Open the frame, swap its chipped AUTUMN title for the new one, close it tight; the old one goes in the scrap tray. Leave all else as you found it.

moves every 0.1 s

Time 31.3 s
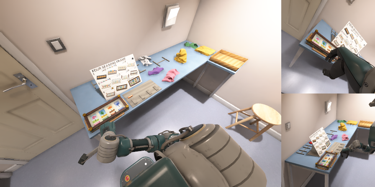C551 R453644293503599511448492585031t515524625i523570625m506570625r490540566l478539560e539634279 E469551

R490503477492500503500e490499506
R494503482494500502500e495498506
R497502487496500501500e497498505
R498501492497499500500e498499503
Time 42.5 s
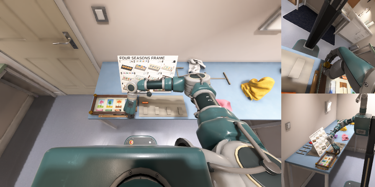C562 R486665301500600501466501406025t517527623i523565624m505568625r490543556l478542551e564589309 E500562

R500499498500553501500t498498501i501502501r500499504l501497503
R499499498500553501500t498499501r500499503l501497503
R498499499500551501500r500500502l500500502e537508472
R497499500500550502500i500501500m500496499r500500502l500500502e532525458
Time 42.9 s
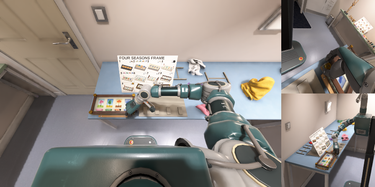C562 R486665300501600499410501457029t516525624i524567625m507572626r490541560l479539554e581591299 E500562

R497499503501549502500m499495499r500500502e525541443
R498498506502549501500m498494499r500500502l500500502
R498498509503551500500m496493498
R499499512503553499500r500499501
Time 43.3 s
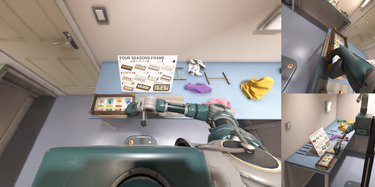C561 R484665298499600497404500527028t515525624i524568625m510570626r490541562l478539556e588608278 E500562

R501499515503555499500m495495498r500499501
R499500503501554500500m499499500l501500501
R499499499501554500500r500500501
R498499498501554499500m501502501
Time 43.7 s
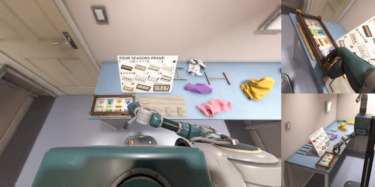C562 R485665301499600499444500583026t515525624i524568625m505566625r490541563l478539557e576624254 E500562

R498500499501544499500m501502500r500500501l500500501
R499500499501531499500m501501500e465513480
R500501499500517499500
R499500499500507499500
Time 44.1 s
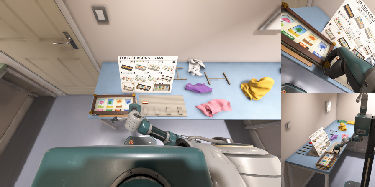C562 R485665301499600500499500600028t515525624i524568625m506569625r490541564l478539558e562631244 E500562

Ri500501500
Rr500500501l501500501
Rt500501500i500499500m500499500r500500502
R499500499500499499500t500505500i500495500m500495500
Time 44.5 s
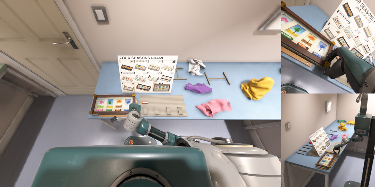C562 R485665301500600500501500600028t515525624i524568625m506569625r490541565l479539559e560632243 E500562

R499501499
R499501499500497500500t500504499i500499499m500498499r500500499
R499501498500494500500t501510496i499496498m500495497r500500497l500500498
R499500498500485500500t501518493i498492497m499491496l500500497
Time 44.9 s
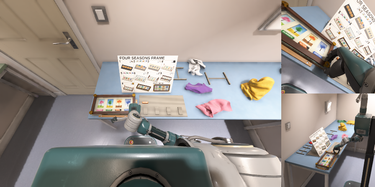C562 R485665301500600500496500600019t516532623i524565625m506567625r490541565l479539559e562631244 E500562

R499500498500475500500t502520493i498490497m499489496r500500497
R499499499500463500500t501517494i499490497r500500497l501501497
R500499498500453500500t500511497i499493498m500492497e547472539
R500500498500449500500t500514496i499493498m500491497r500500497l501501498
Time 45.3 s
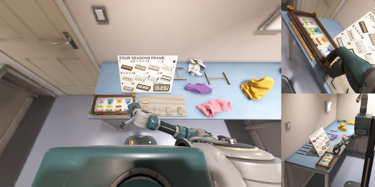C562 R485665301500600500446500584015t516534623i523562624m505566625r490540561l479540555e577623255 E500562

R499500499500448500500t501517494i499493498m500489496l500500498
R499500498500447500500t501519493r500501497l500500498
R499500498500447500500l500500498
R499500499499449500500t502521492i499493498m501488495r500501498l500501498
